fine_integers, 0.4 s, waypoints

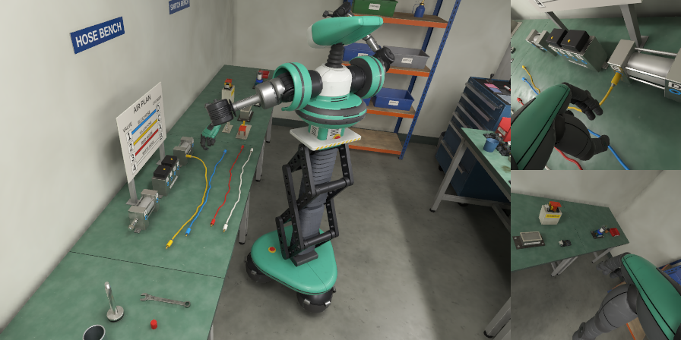R 476 -314 568, 0 0 -100, 100 0 0, 96, tips 15 -12 123, 21 106 124, 4 106 125, -13 107 122, -28 104 102. L 363 430 112, 10 -11 -99, 37 -92 14, 32, tips 15 -23 124, 23 -70 125, 6 -70 125, -10 -40 66, -21 -39 59. Base. Camera -1073 979 992, 72 -42 -56, -47 -88 6
47634,-31434,56847,22207,22193,-24,9600,1494,-1202,12307,2111,10563,12425,394,10632,12533,-1255,10667,12163,-2815,10435,10223,36306,43002,11194,29576,5756,1125,3201,1522,-2327,12430,2335,-7006,12534,605,-7049,12499,-977,-4017,6571,-2148,-3926,5946,0,0,0

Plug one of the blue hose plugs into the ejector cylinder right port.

47619,-31461,56845,22209,22193,-18,9600,1492,-1200,12307,2113,10562,12425,393,10631,12533,-1256,10666,12164,-2815,10434,10224,38186,37939,10023,30763,-721,1031,3170,1510,-2314,12446,2330,-7070,12514,611,-7104,12487,-978,-4017,6578,-2128,-3914,5955,3,5,0
